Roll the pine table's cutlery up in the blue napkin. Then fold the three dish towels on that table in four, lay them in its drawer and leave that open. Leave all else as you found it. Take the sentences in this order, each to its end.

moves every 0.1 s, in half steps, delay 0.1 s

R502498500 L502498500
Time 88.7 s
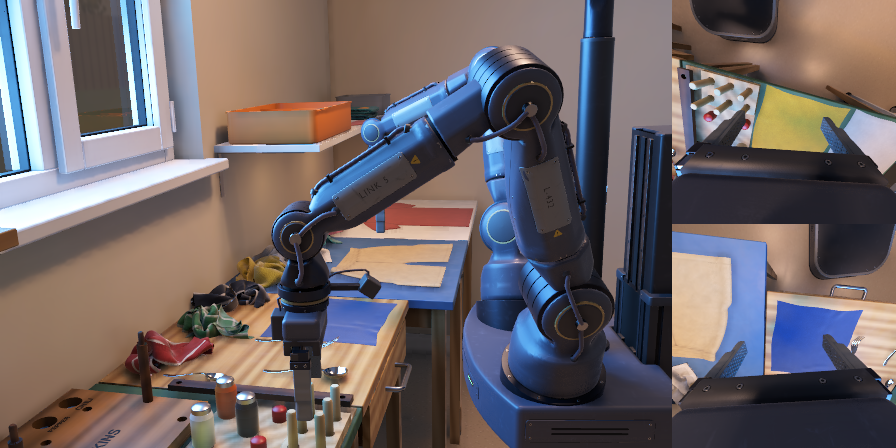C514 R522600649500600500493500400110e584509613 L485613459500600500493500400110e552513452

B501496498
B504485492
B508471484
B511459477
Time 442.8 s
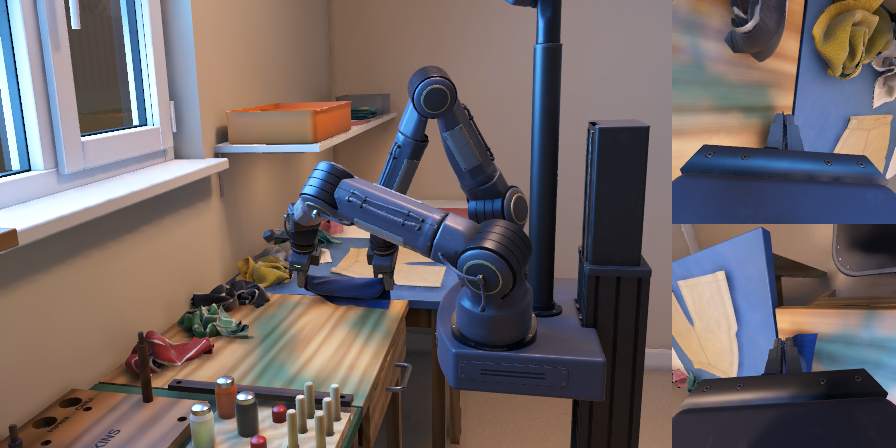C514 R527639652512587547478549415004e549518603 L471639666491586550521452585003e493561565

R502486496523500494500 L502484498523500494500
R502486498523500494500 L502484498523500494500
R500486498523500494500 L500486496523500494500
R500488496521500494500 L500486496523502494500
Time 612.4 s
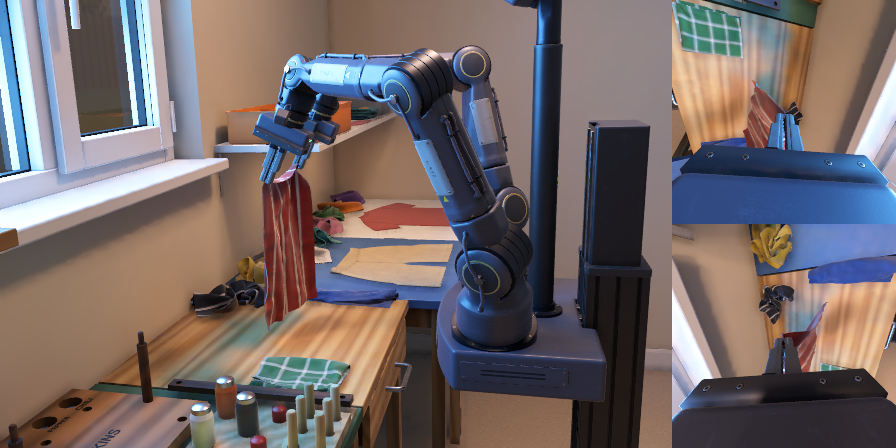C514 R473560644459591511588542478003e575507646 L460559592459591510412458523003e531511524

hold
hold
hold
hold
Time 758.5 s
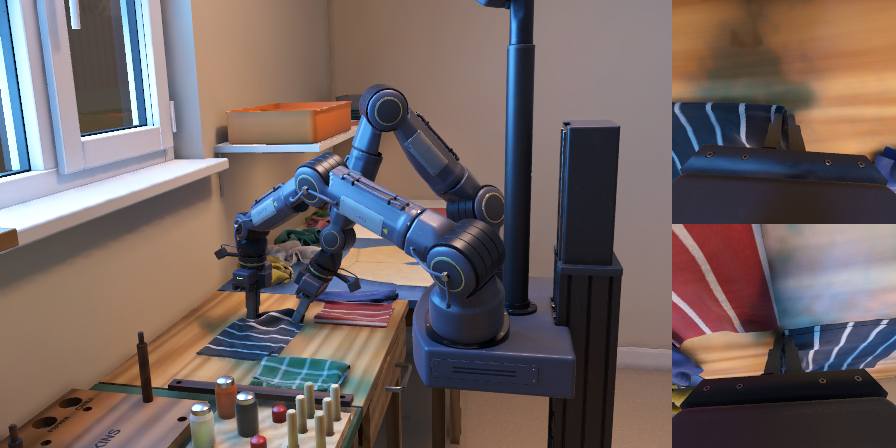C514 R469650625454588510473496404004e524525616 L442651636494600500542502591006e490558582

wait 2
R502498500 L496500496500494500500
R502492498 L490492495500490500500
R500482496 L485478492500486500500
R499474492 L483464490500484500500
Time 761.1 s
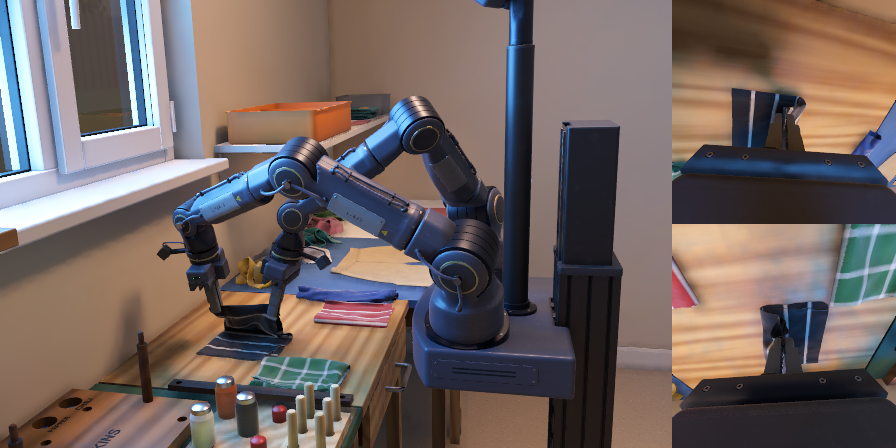C514 R458636593476597506472499404004e536535581 L426635601511597523519475595005e480548547

R493526473503500490500 L493528471507498495500
R493528475503500490500 L493528473506498497500
R494524481503500492500 L494524479506498497500
R499516488502500496500 L497516488
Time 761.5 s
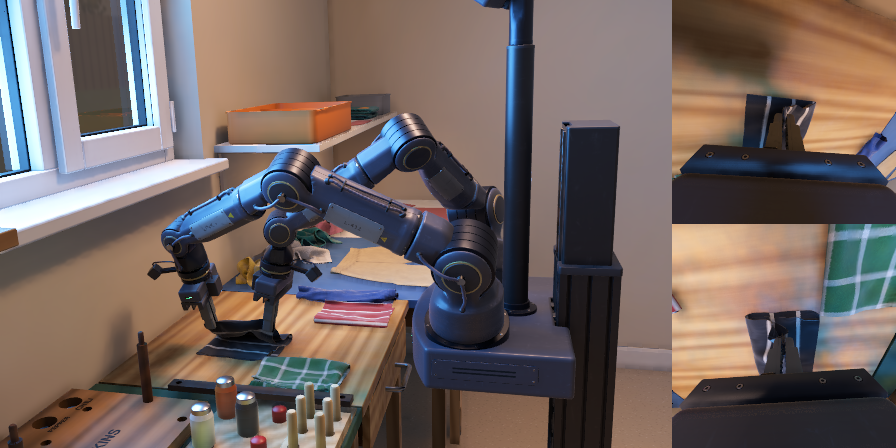C514 R456642587484598509472504404004e532543577 L424641595514595528517470594005e477552541

R501508494 L501508494502500500500
hold
hold
L502500502
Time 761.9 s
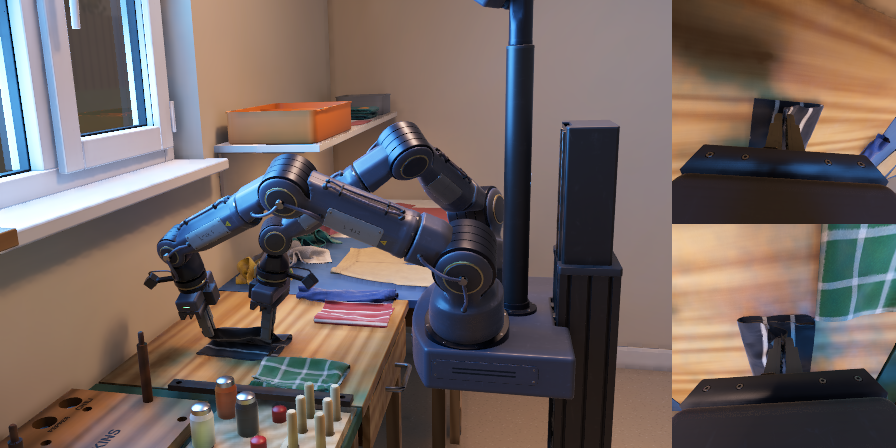C514 R456643585485598510472505404004e532544577 L424643593514594530517468593005e476553540

hold
hold
L502498502
L502498504
hold
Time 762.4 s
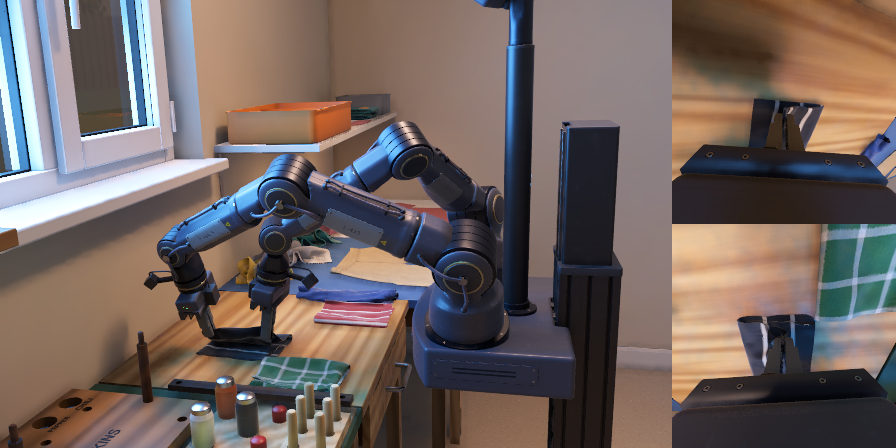C514 R456643585485598510472505404004e532544577 L424643593514594529517468593005e476553541

hold
hold
R502500498500500498500 L500500498
R502504496 L500502496
R501508494498500498500e495514493 L499508492498500502500
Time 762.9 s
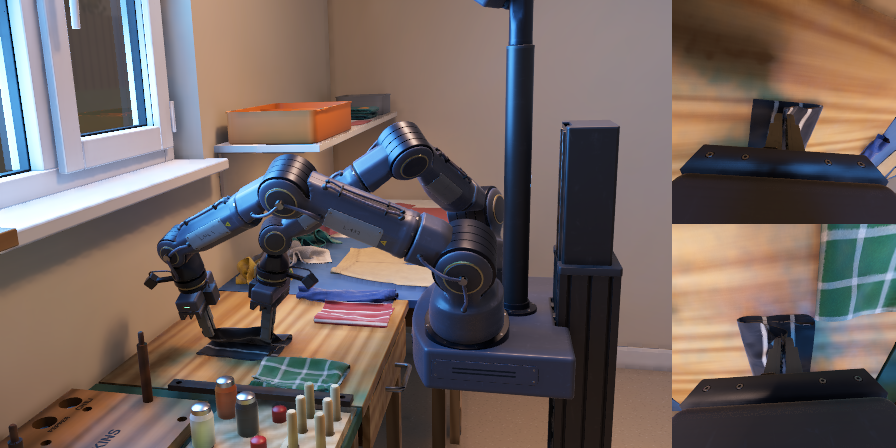C514 R455644585485598510472505404004e531545577 L424644593515594529517468593005e476554541

R501510490498500498500e492516495 L499510492496500504500e497508494
R501512490498500496500e488516499 L499510492494498503500
R501512492498500496500 L499510492494498503500
R501512492496500496500 L499512494489500505500
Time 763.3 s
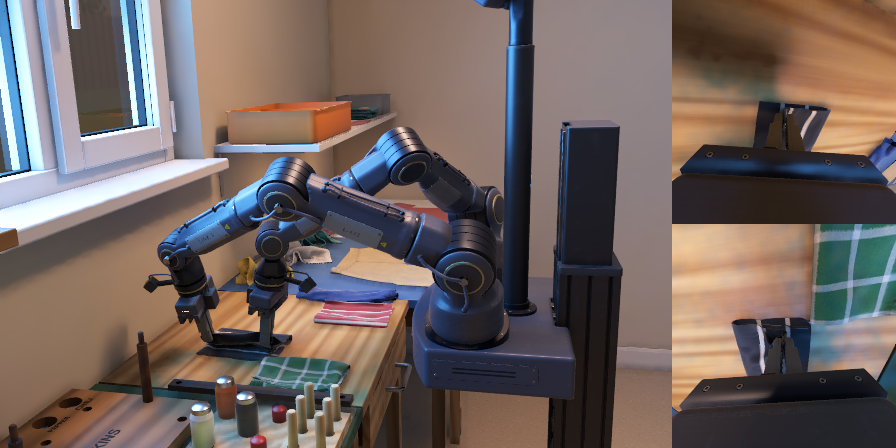C514 R455646583488599509472505404004e530548576 L423646591513596526516472595005e476554540

R503510492496500496500 L499512494485500504500
R504508496496500496500 L498506498485500504500
R504504498 L500502500490500503500
R504500500498500498500 L500500500
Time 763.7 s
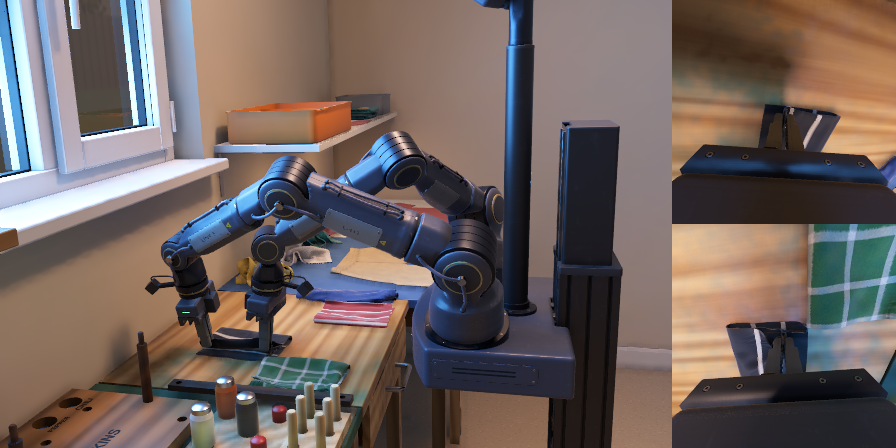C514 R455649582491599507472504404004e528549577 L422648590510598517517481597005e476554545

hold
R502500500 L500498500500500502500
hold
R504498500
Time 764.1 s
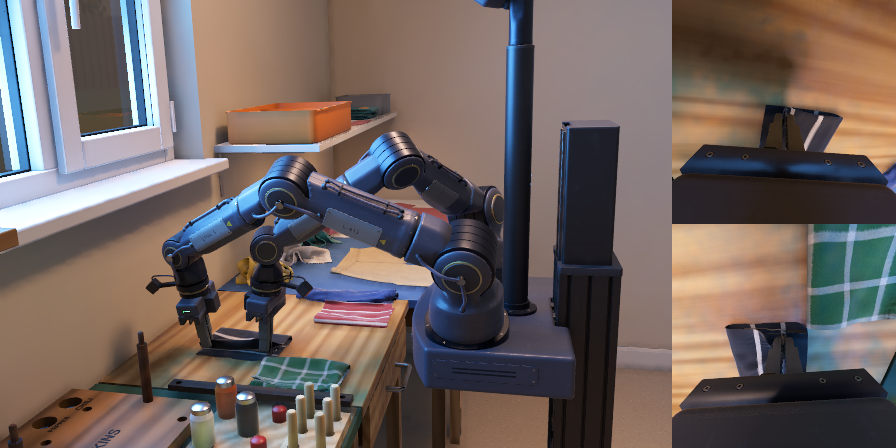C514 R455649582491599506472503404004e527549577 L423649590510598516518483597005e476554545

R504498500500500500504 L500498500500498500510
R502498498 L500498500498498502503
R502498496498500502512 L498498496494500503512
R503498494496500502500 L499498494490500503500
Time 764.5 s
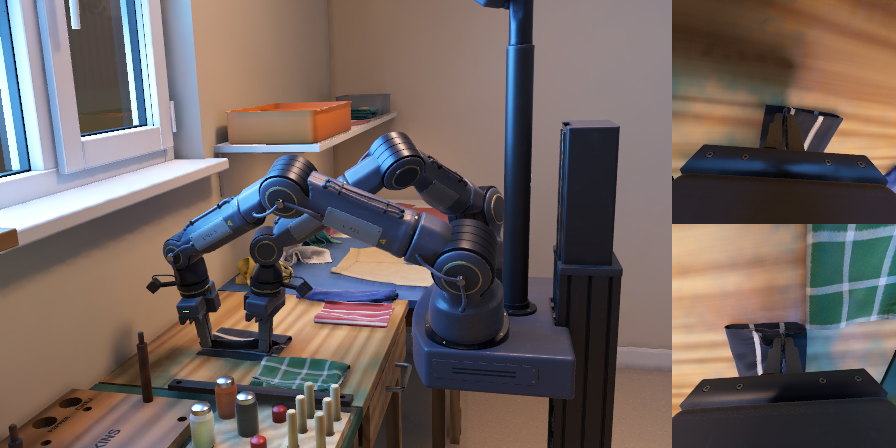C514 R455649581491599506472503404011e527549577 L422648590509599514518485597006e477554546

R501496492496500502511 L499498492488498503516
R499496492496500502500 L501498494490498503500
R501496494496500502500 L501498494492500503500
hold
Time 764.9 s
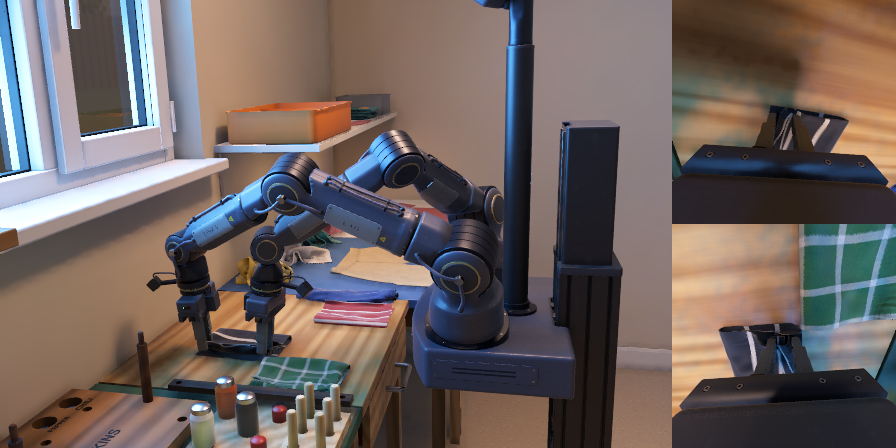C514 R455648579490599503472500404022e527548578 L422649588507600506517493598022e477553549

hold
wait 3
R500500496 L502498498496500502500
R499500492 L501498494494500503500
R497502490 L499500490491500505500
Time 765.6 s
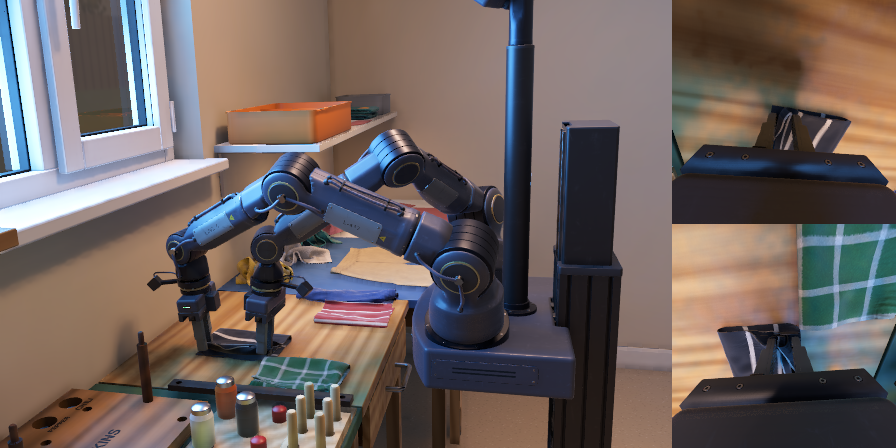C514 R454649579490599502472499404022e527548577 L422649588506600504517495598022e478553550

R496502485500500498500 L498500486491500505500
R494500483 L500500486494500503500
R494500483498500498500 L500500484
R496500483 L500500486
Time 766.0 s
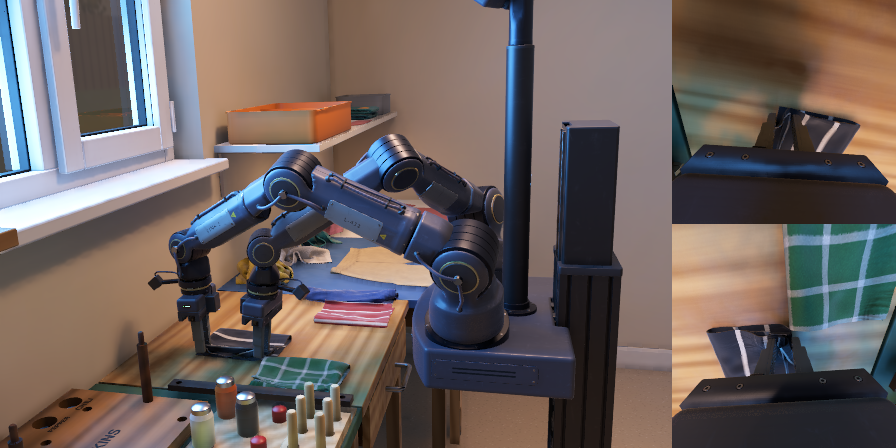C514 R453649575491600502472500404022e526551577 L421649585503600499517500598022e478552550

R496500483 L498500486500500502500
R496498483500500498500 L498498486
R496498483 L498498484
R498496486 L500498484500500502500
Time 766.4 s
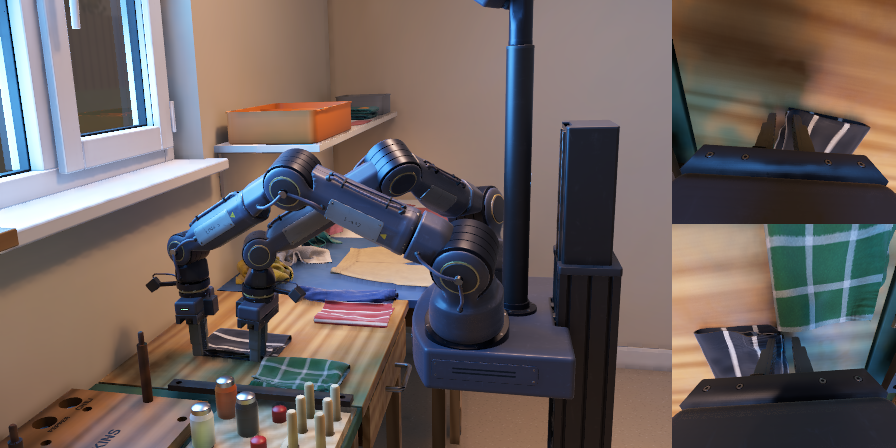C514 R452649571493600502472500404022e525553576 L420649581502600499517501598022e478552548

R500494486500500502500 L500494486
R499488490500500504500 L499488488502500502500
R499484494500500504500 L501484492502498502500
R500480496501500506500 L503482494500496504500
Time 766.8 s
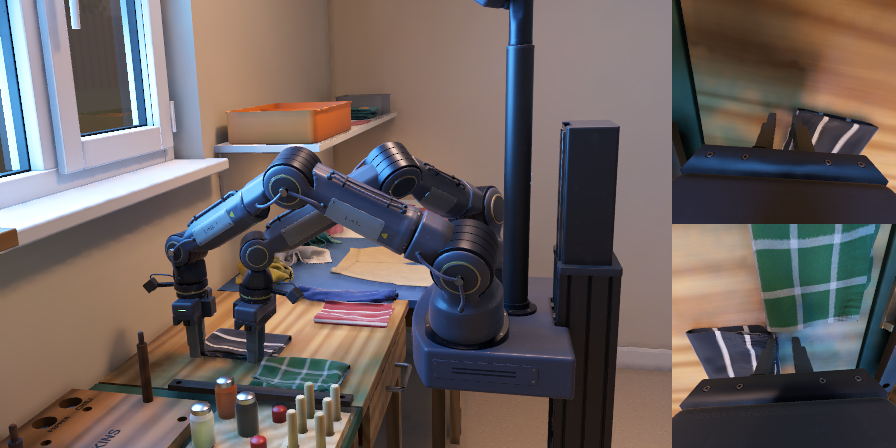C514 R451647568491600502472500404022e526553576 L419647578501600500517500599022e479549545

R502480498501498506500 L502482498500496504500
R506480501501498506500 L504480500502496502500
R506480503 L504478502502496502500
R506480503502498504500 L506480501500494502500
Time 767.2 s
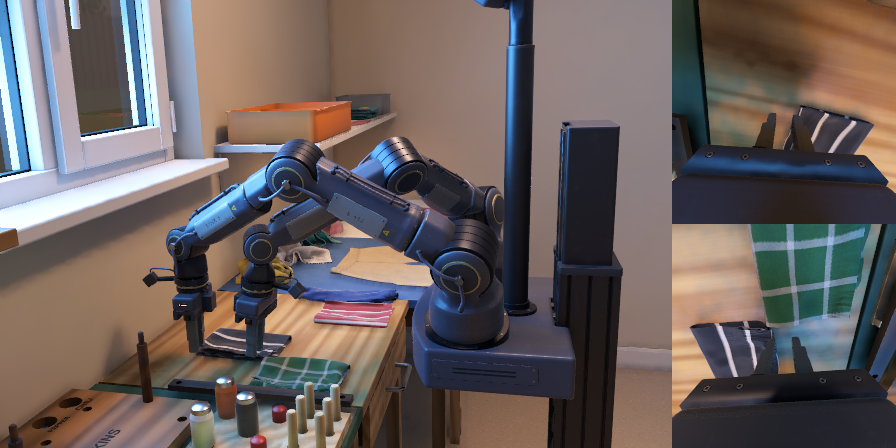C514 R451644568487599503473500404022e529550575 L420644577499600501514500599022e481546544

R508480505502498504500 L506480501500494502500
R511482505502498504500 L504478500500494502500
R511482505502498504500e517490494 L504480502500494502500
R510486505502496504500e513494493 L504486502500496502500
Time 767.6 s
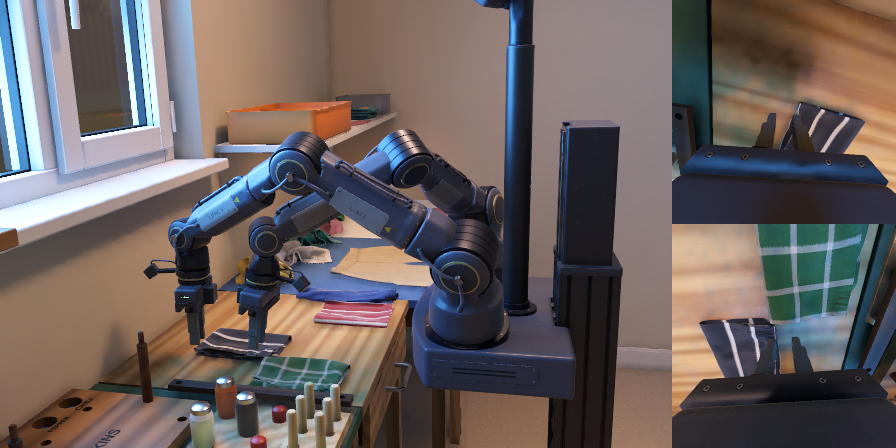C514 R453640569484599504474500403022e533547574 L420640577497600500509500600022e482543544

R506490505 L504488500500496502500
R504494504
hold
hold
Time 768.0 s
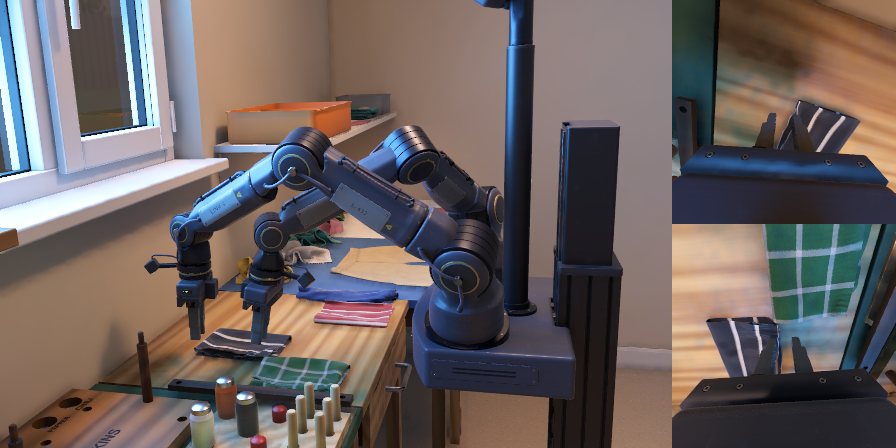C514 R453638569483598504476500403022e534546574 L420638577496600500507500600022e483542544

hold
R505492511502494502500 L502494498502494500500
R510486521504486502503 L505488494502486500503
R517480532506478505500 L507482491500478500500
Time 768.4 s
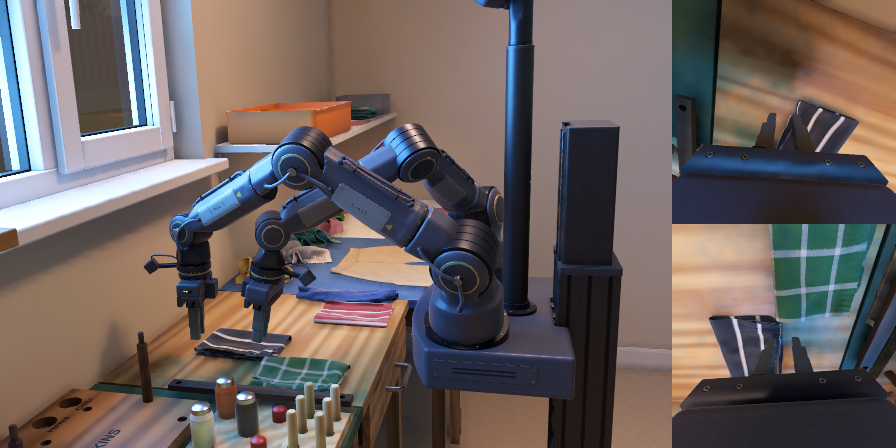C514 R454637571482598505480501402022e535544574 L421637577496600501502499600022e484541543

R520476540507472507505 L507476487502470502505
R521474545509470507500 L507474487502468502500
R520476542510470505503 L507478487502468500506
R518480540510470505500 L505480487502468500500
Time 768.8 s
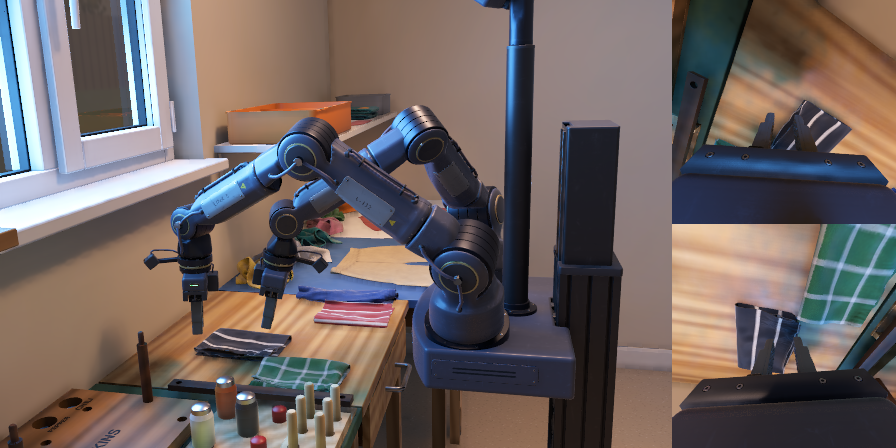C514 R458632580476597506502507400029e540535579 L422633574495600501479498598028e487537542

R516484538510470505500 L507482487502470500500
R518488536511470505500 L507484489502470500500
R516492534511470507500e515480514 L507488491500470500503e509490509
R515496532511470505500 L507490491500472500500
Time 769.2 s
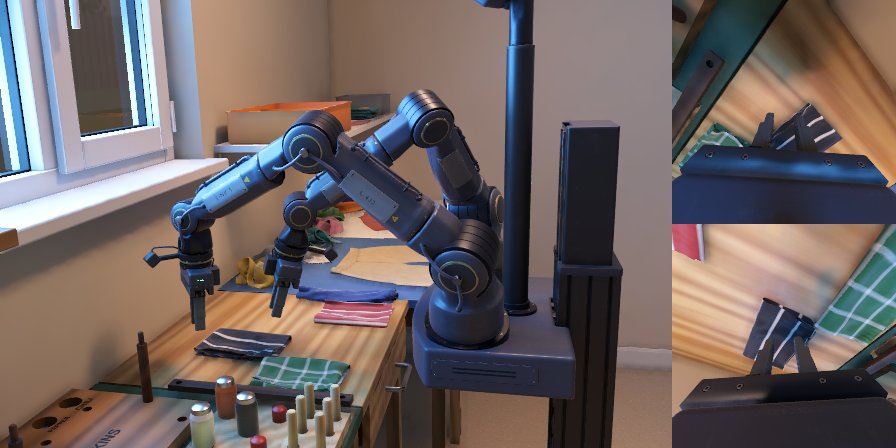C514 R461630588470595507525515404029e543528583 L423630571495600502457496590031e489533542

R517498532511470505503 L507490491502472500500
R517500530511470505500 L507492491502470498500
R515500530513472505504 L507492491500472498504
R515500530513472505500 L507492493500472500500
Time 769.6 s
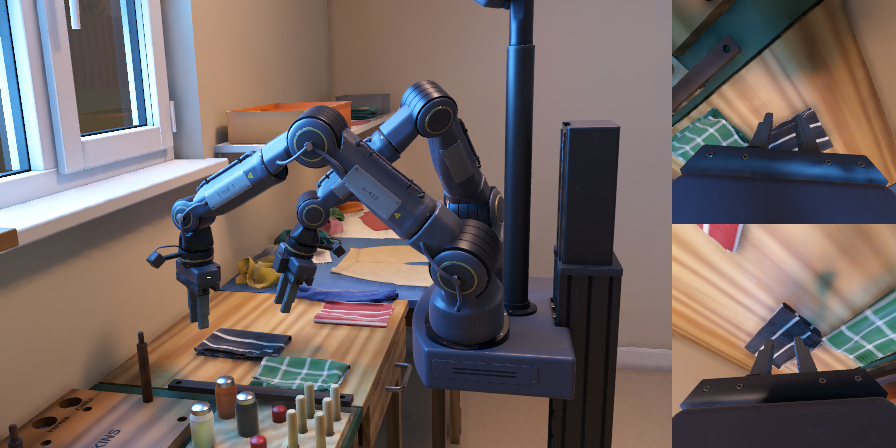C514 R464630594465593509545525414030e545524588 L424628568496600502438496579035e491532542

R515500528514472504504 L507492493500472500500
R515502528514472504500 L507494493500474498500
R515504528516470504500 L507494491500474498500
R513506526515470506500 L507494491500472498500
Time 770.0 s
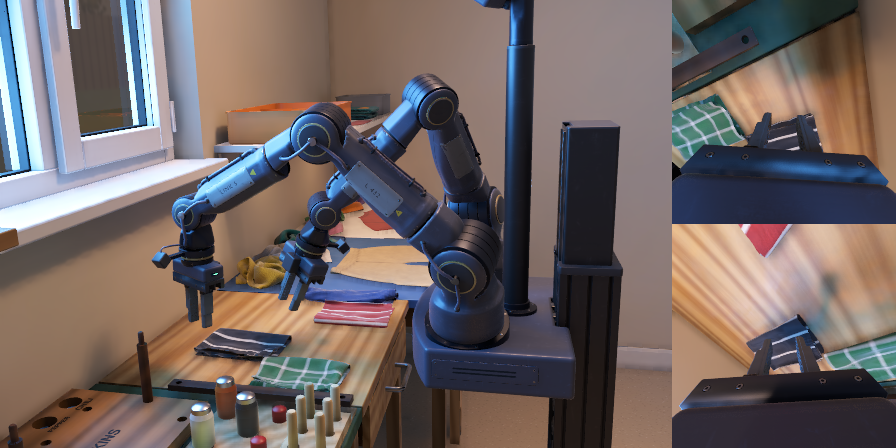C514 R467630601459591511563536432034e546521592 L425627566496600501422496562035e492530542

R514506524514472504500 L507494493500474498504
R514508522516472504500 L507496493500474498500
R514510522516472504500 L507496493500474498505
R514514520516472504500 L509494495500474498500
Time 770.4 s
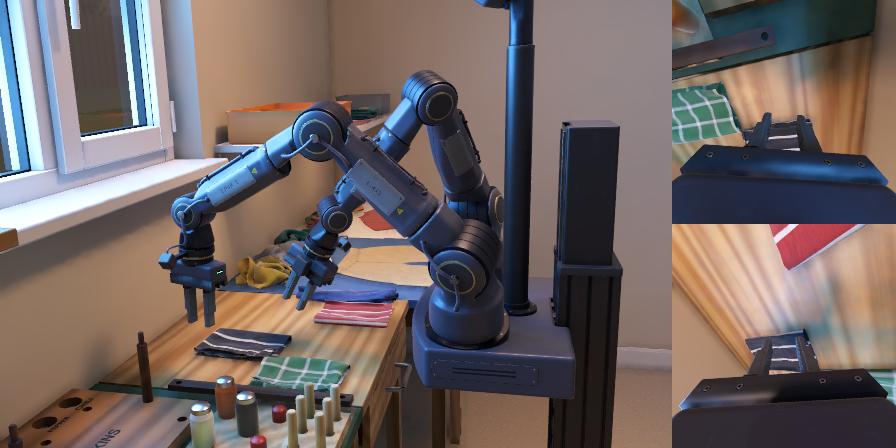C514 R470632605455588511574544449034e546520594 L426626565498600501412498548040e493529543

R514514520516474504503 L507494495500476498500
R514518518518472504500 L507496495500476498500
R510518515518474504500 L507498495500476498500
R509518513514478502500 L506498497498480498500
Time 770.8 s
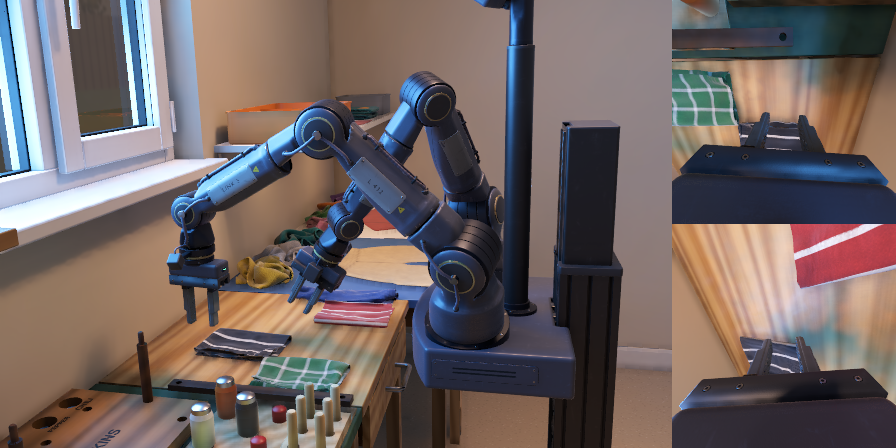C514 R472636608450586513581551471037e545521593 L427626564499600501405499531040e493529543

R507512509510484501500 L504498498498488498500
R506506505 L502498500500494500500
hold
L502498500500500500500
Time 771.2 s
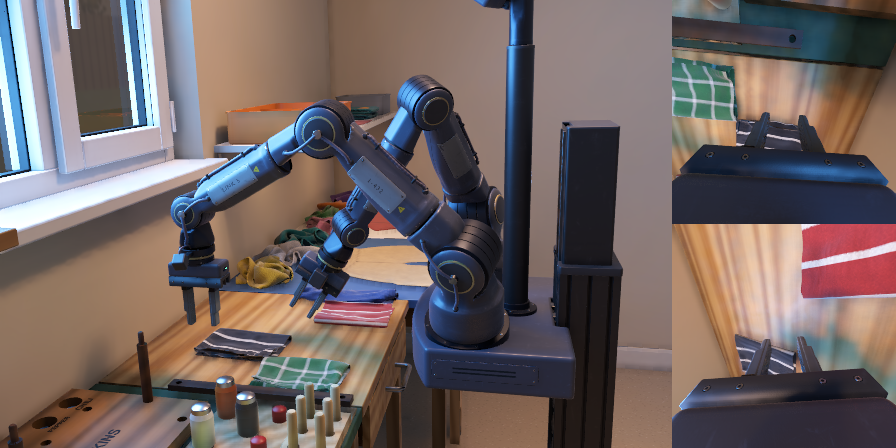C514 R473638609449585513582553479037e544522592 L427626563500600500403500525040e493529544

hold
hold
B494500500
B483500500
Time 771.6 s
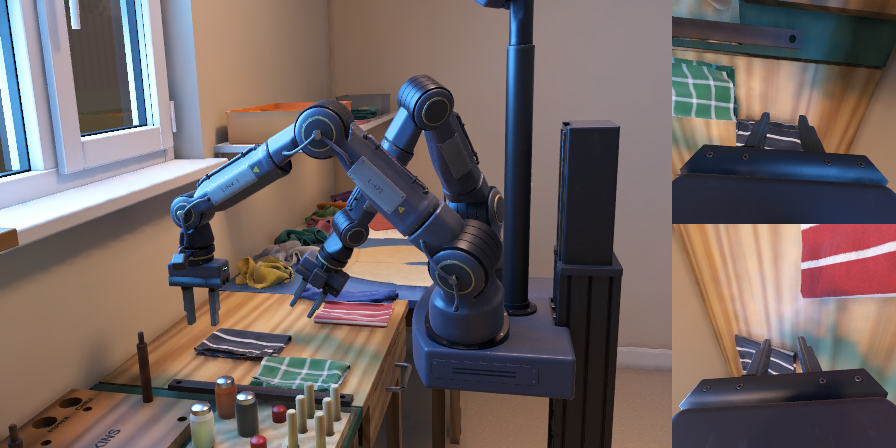C514 R473638609449585513582553479037e545522592 L428626563500600500403500525040e494529544

B471500500
R506496501 B461500500
B451500500
B443500500
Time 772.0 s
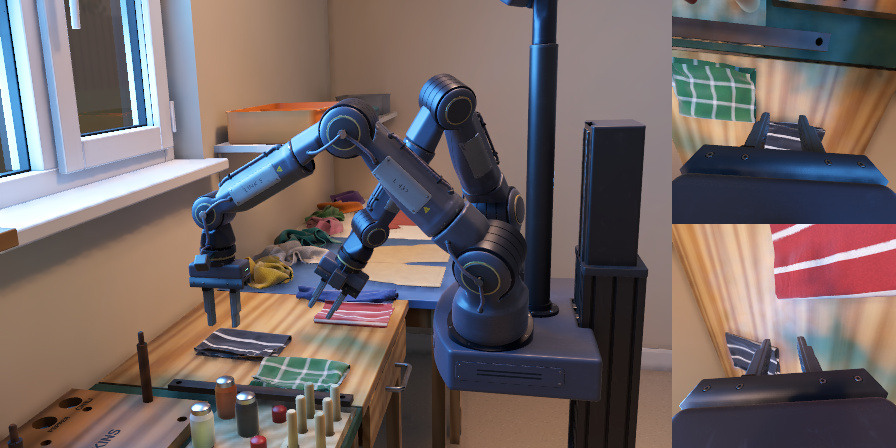C514 R489638605449585513582553479037e561522588 L444626559500600500403500525040e510529539

B440500500
B436500499
B436500499
B436500500
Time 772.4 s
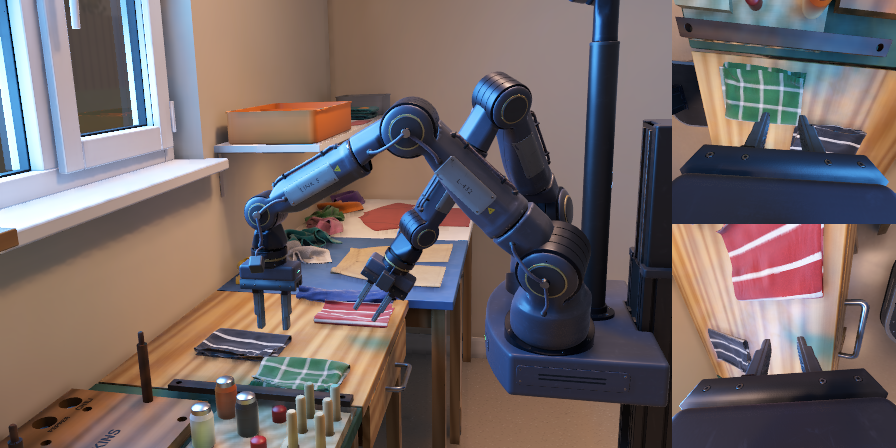C514 R516638599449585513582553479037e587522581 L470626552500600500403500525040e537529533

B442500500
B446500500
B454500500
B464500500
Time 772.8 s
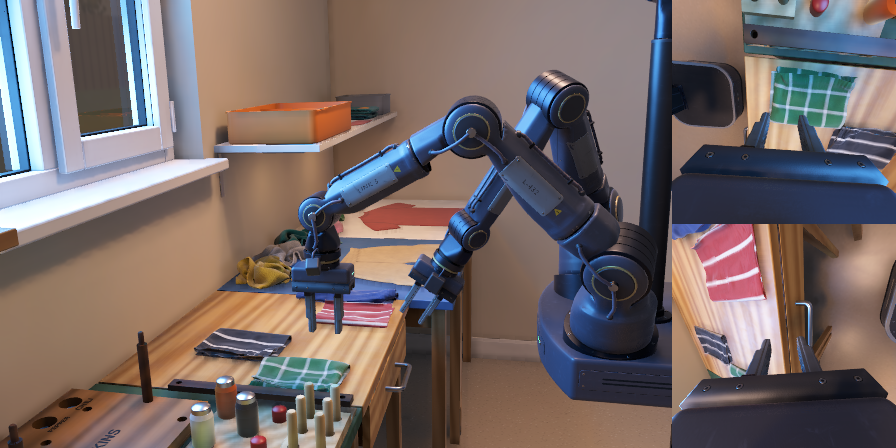C514 R539638593449585513582553479037e610522575 L494626546500600500403500525040e559529527

B475500500
B487500500
hold
hold
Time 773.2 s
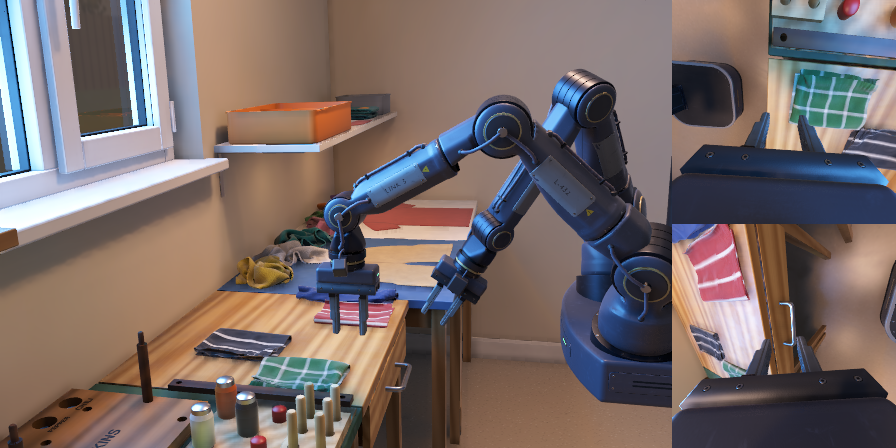C514 R546638591449585513582553479037e616522573 L500626545500600500403500525040e566529525

hold
hold
hold
hold
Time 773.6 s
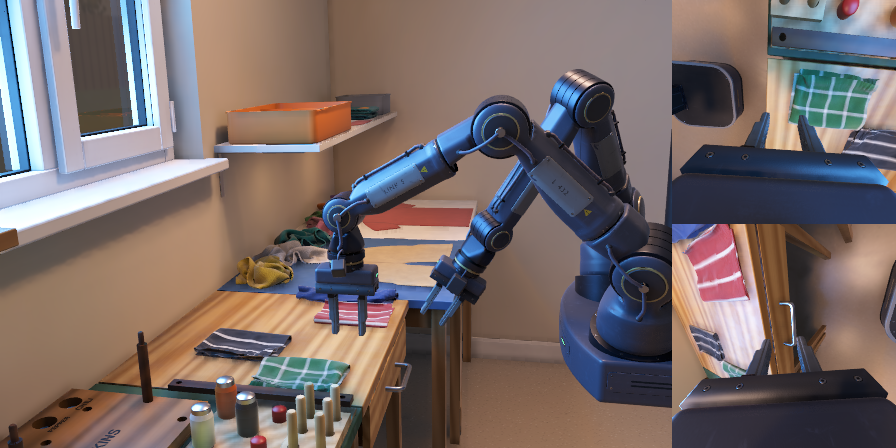C514 R546638591449585513582553479037e616522573 L500626545500600500403500525040e566529525

hold
R500512498
R500526498500500500497
R496540496
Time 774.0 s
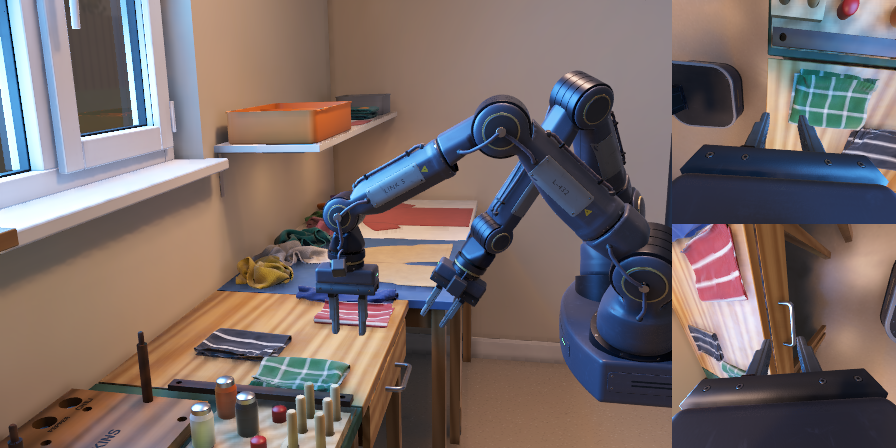C514 R546641591449585513582553479037e614524572 L500626545500600500403500525040e566529525

R492550495
R490554495
R489554495
R484554496
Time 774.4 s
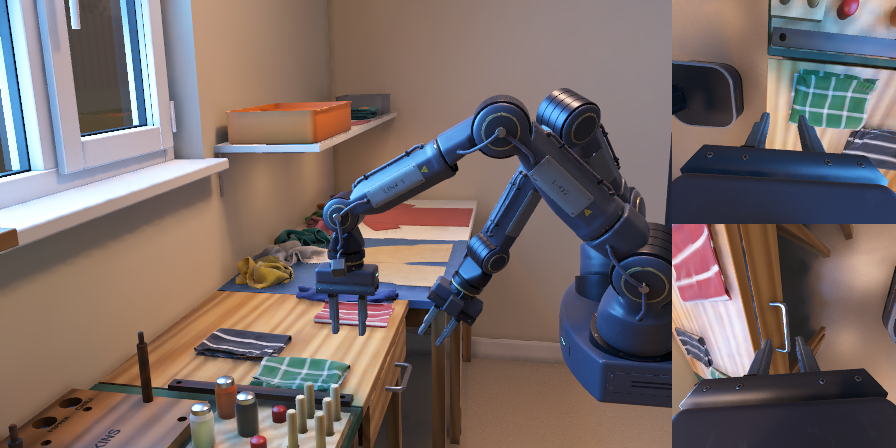C514 R543653589449585513582553479034e606533567 L500626545500600500403500525040e566529525

R480552500500500500497
R476552499
R472546501
R476536501
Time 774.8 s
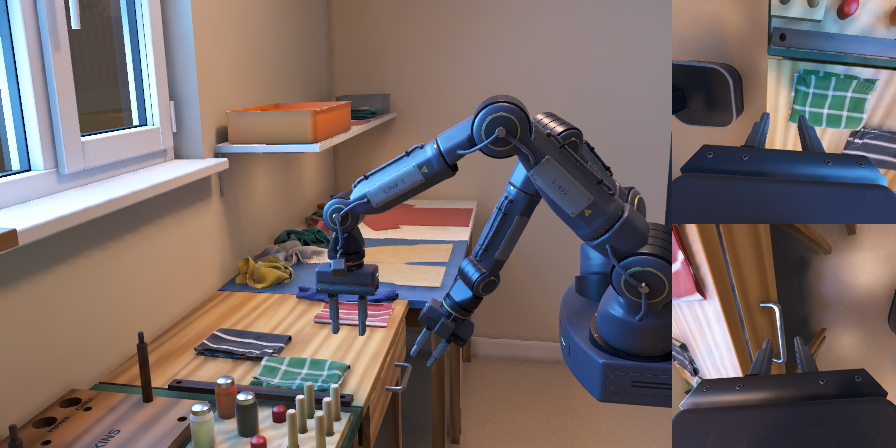C514 R537664589449585513582553479031e598544565 L500626545500600500403500525040e566529525

R482524502
R492510501
R498502502
hold
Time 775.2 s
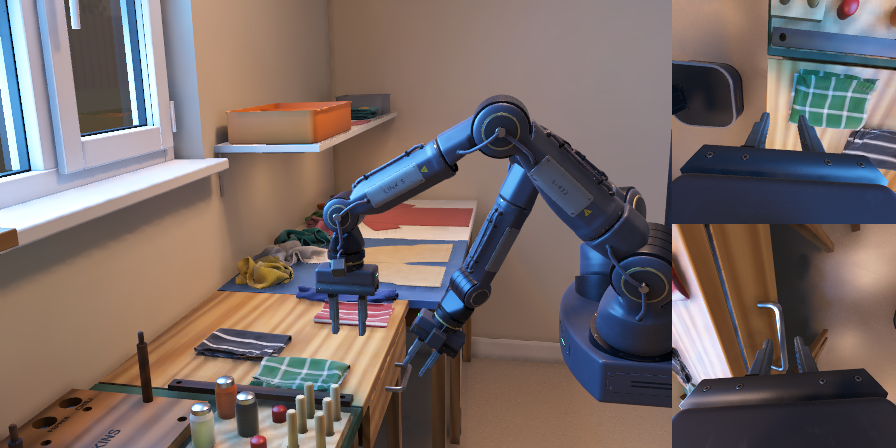C514 R535668590449585513582553479031e595547565 L500626545500600500403500525040e566529525

hold
R500504502
R496510504
R490516503500498502500
R485520504500498502497
